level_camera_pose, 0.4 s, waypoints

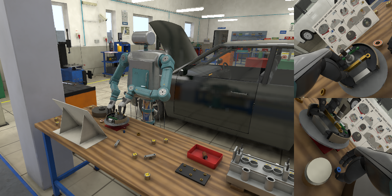R -324 686 1580, 0 100 0, -44 0 -90, 30, tips 14 24 124, 24 69 125, 6 69 126. L -204 609 1435, -5 100 1, 58 2 81, 4, tips 14 -36 124, 24 -55 126, 5 -56 125. Base. Camera 715, 0 31 95, 100 -1 0
R419672645500600500456500410030t500500500i500500500m500500500 L449652609495600501558502581004t500500500i500500500m500500500 B500500500

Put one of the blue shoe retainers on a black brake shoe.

R419675645500600500456500410016t501510499i500492500m500491500 L449654609494600501558502581000t503481493i497510496m500509496
